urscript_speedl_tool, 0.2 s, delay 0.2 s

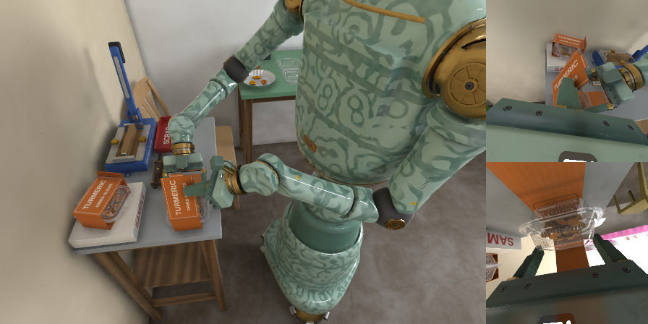R -179 607 471, 10 59 -80, 99 1 12, 95. L -145 512 413, -90 42 13, 14 0 99, 0. Base. Camera 1454, -2 71 71, 100 2 0

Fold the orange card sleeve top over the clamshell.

speedl(in_tool([0.004, 0.001, 0.003, -0.01, -0.05, -0.01]), a=5) # right
rq_move(0) # right
speedl(in_tool([-0.053, 0.058, 0.042, 0.00, 0.00, 0.00]), a=5) # left
rq_move(252) # left
set_base([0.000, 0.000, 0.00])
